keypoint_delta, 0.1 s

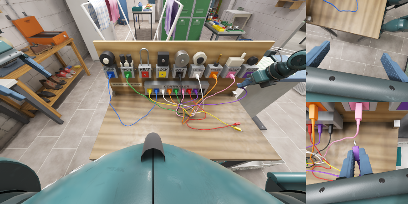R 456 336 409, -13 88 47, 97 1 25, 12. L -402 219 273, 44 90 0, 0 0 -100, 110. Base. Head 0 49. Camera 543, 0 75 66, 100 0 0

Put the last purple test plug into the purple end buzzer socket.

R541494513522500506500500497 L500500500 B500500500
